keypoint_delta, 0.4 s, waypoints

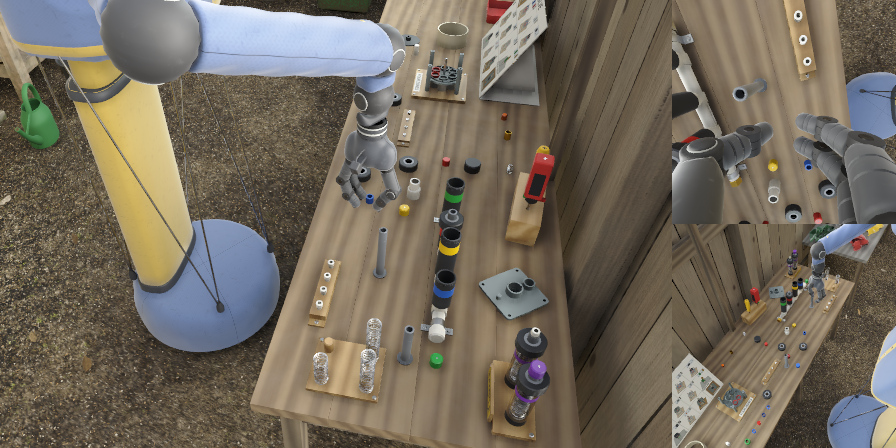R 72 841 932, 0 100 0, -86 0 50, 25, tips 0 -24 177, 15 23 178, -15 23 178. Base. Camera 1019, 0 70 71, 100 0 0

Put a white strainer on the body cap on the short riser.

R424592445507500514488498489t500500500i500500500m500500500
